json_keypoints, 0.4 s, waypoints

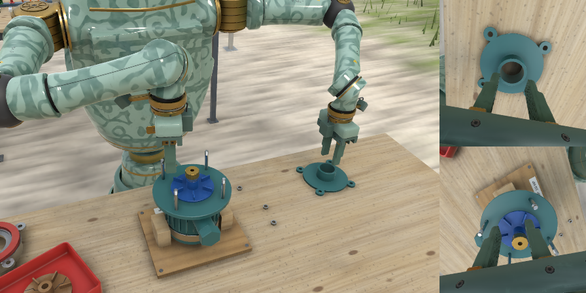R 448 -47 222, 1 0 -100, -96 28 -1, 36. L 400 416 79, 1 0 -100, 100 -1 1, 39. Base. Camera 1072 -221 720, -74 34 -58, 39 92 4
{"right": {"points": [447.8, -46.9, 342.0, 475.5, -54.6, 222.1, 421.5, -39.1, 221.9]}, "left": {"points": [398.9, 416.3, 199.3, 429.8, 416.0, 79.7, 371.0, 416.8, 79.0]}, "base": [0.0, 0.0, 0.000]}

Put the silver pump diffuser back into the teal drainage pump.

{"right": {"points": [428.9, -134.8, 338.0, 451.5, -119.5, 217.8, 404.6, -150.4, 218.2]}, "left": {"points": [398.7, 416.0, 199.3, 429.6, 416.0, 79.7, 370.7, 416.7, 79.0]}, "base": [0.1, 0.0, 0.000]}
